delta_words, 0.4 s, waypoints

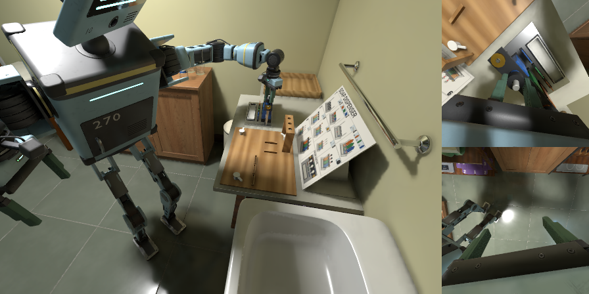R -374 360 275, 16 99 2, 8 1 -100, 110. L 250 515 1010, 0 100 0, -43 0 90, 33. Base. Camera 657, -1 64 77, 100 1 0

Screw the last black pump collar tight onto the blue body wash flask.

R right 0 L down 1 cw 35 close 2 B500500500
